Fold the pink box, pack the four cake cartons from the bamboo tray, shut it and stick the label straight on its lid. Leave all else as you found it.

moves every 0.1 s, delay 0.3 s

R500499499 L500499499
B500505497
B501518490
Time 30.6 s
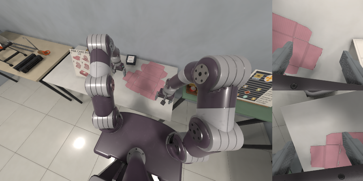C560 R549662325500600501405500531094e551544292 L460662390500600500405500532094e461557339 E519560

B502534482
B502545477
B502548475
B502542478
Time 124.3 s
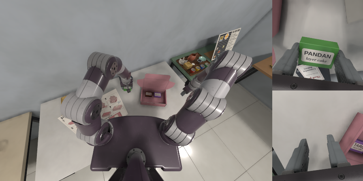C559 R603673347499600505410501457038e580558313 L485676361498599514400499495068e473563316 E500560

L564511486500505498500
L563512484500505498500
L563511482500504499500
L563511481501504499500
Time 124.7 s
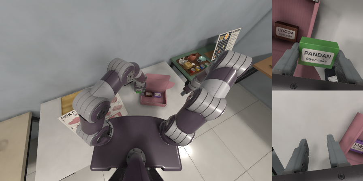C559 R602673347499600505410501457038e580558313 L513681356499599514400498503068e489571314 E500560

L563511480501504499500
L558511482500504499500
L536507488
L513502495
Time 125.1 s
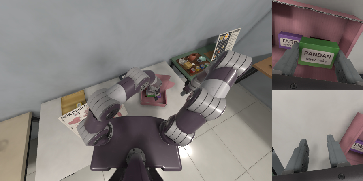C559 R602673347499600505410501457038e580558313 L540686349500599514400499509068e504581309 E500560

hold
L498499499500500499500
hold
L500499499
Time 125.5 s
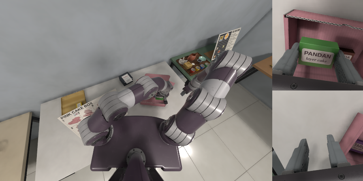C559 R602673347499600505410501457038e580558313 L552689345501599514401499512068e508586307 E500560

L500502499
L500519500
L500536500
L500543500
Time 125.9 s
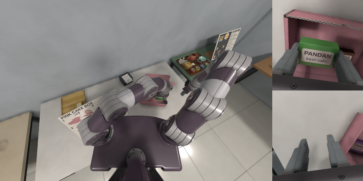C559 R602673347499600505410501457038e580558313 L553689345502599514401500512068e509587307 E500560

L499540499
L499530499
L499519499501500499516
L499508499
